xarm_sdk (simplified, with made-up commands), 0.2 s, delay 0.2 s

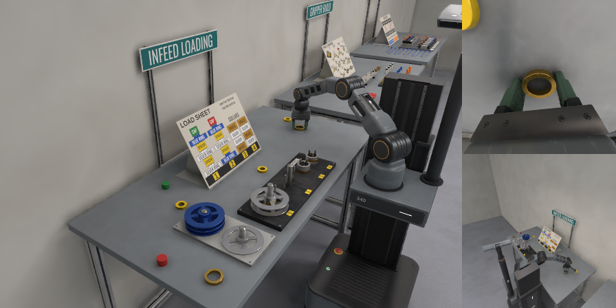R -208 -513 14, 1 1 -100, -51 86 0, 55. Base. Camera 1470 205 824, -72 -50 -48, -57 82 -1
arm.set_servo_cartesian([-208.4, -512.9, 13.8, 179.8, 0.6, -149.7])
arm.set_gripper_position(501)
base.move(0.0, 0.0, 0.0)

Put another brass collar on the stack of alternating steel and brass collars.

arm.set_servo_cartesian([-176.4, -493.0, 50.3, 179.8, 0.5, -149.7])
arm.set_gripper_position(378)
base.move(-0.3, 0.0, 0.0)
